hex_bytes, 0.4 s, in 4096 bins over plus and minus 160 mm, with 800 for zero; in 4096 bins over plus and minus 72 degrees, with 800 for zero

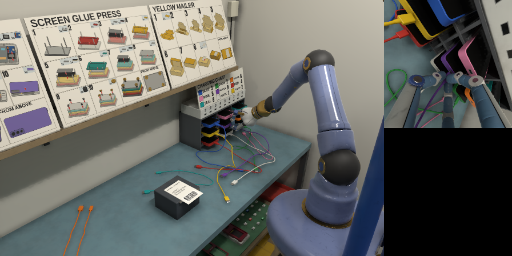R 200 671 1372, -57 64 52, 36 -38 85, 5, tips 0 -13 146, 4 2 140, -11 7 146. Base. Camera 759, 0 45 89, 100 0 0

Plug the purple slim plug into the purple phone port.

8127F37FE800800800FFF800800800800800800800800800800800800
